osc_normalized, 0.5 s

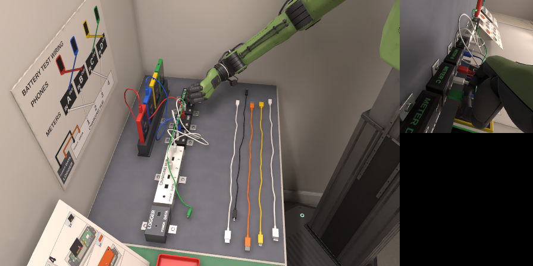R 343 -534 66, 79 -48 -38, 55 83 7, 0, tips 17 36 107, 19 51 108, 7 44 67, -10 40 59. Base. Camera 720 280 824, -33 -61 -73, -88 47 0

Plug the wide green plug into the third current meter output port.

[0.004, -0.007, -0.020, 0.000, -0.005, -0.026, 1.00, 0.003, 0.017, -0.007, 0.000, -0.008, -0.012, 0.001, 0.007, -0.021, 0.000, 0.006, -0.011, 0.000, 0.000, 0.000]
